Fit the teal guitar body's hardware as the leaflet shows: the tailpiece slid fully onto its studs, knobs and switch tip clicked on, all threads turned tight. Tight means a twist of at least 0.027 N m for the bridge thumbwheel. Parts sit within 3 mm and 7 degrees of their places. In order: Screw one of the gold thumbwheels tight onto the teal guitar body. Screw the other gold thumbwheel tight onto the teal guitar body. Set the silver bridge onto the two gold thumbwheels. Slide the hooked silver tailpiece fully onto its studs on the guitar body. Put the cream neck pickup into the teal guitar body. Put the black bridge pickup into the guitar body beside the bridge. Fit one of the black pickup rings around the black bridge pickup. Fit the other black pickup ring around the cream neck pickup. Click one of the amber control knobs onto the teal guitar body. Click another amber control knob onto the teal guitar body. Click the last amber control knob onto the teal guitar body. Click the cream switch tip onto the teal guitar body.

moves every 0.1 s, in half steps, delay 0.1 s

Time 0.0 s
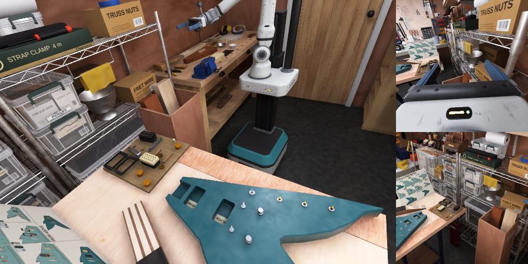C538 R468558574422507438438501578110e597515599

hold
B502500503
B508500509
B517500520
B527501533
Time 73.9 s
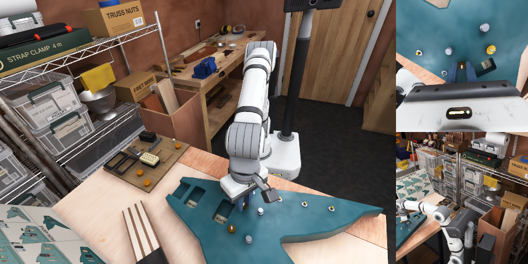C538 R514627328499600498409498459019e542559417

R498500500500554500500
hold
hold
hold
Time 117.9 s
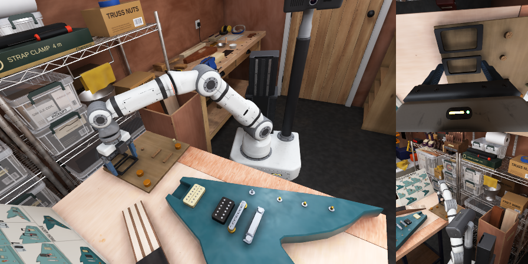C538 R411634384499600500552501586091e495575423

hold
hold
R500500502500500500495
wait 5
R507476495
R518454489500498500500
R547448469
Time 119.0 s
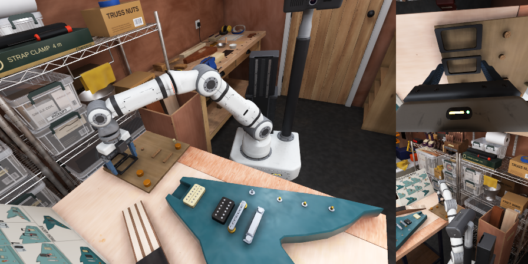C538 R412631383499600500552501586091e496575423

R574460451
R594472440
R599478438500504498500
R598484440498506498500
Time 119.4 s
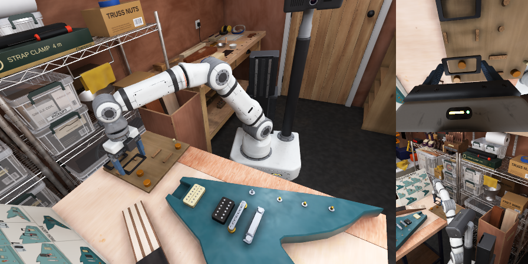C538 R429623372499600500552501586091e508568421

R597486438498506498500
R597488438500504500500
R597488438500504500500
R599490438500504500500
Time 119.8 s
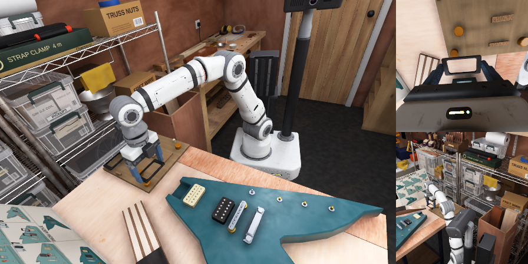C538 R446621361499600500554501584091e516565420

R599490438
R599494436500502498500
R599496436498502498500
R599496438
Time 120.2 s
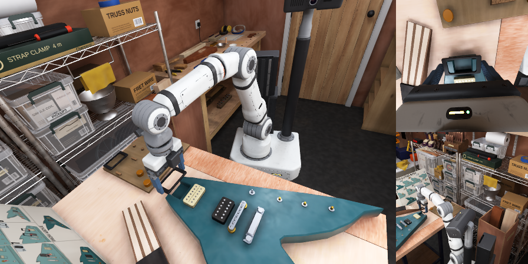C538 R466620348499600500556501583091e525562419

R598496440500502500500
R597500438500502500500
R597504438
R589506445
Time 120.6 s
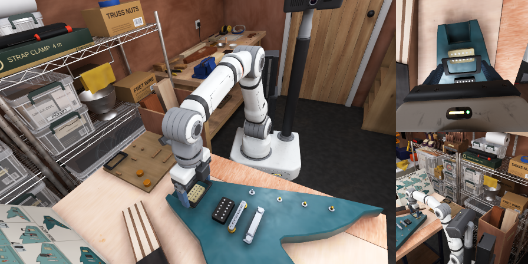C538 R486620336499600499557501582091e532561416

R576510453500496498500
R552514465500494498500
R532514479498494500500
R513508492498496500500
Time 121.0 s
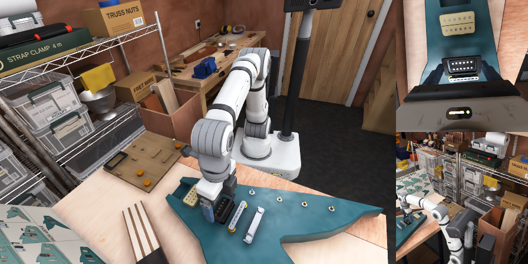C538 R499622327500600500555501583091e536562412

hold
R500502500
hold
hold
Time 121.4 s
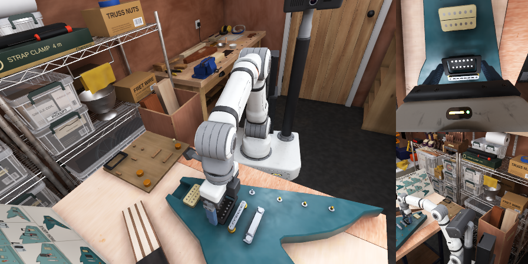C538 R500623327500600499554501584091e536562412

R500506500
R498512502
R498516502
R500516500
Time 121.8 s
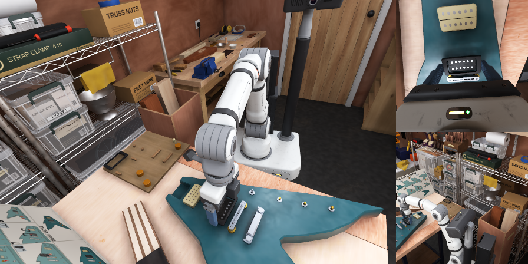C538 R500625327500600499554501584091e536562412

R500518500
R500522500
R500514500
hold
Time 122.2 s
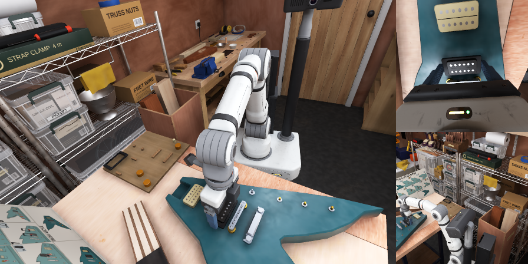C538 R500628327500600499554501584091e536562412

hold
R500502500500500500510
R500502500500500500504
hold
hold
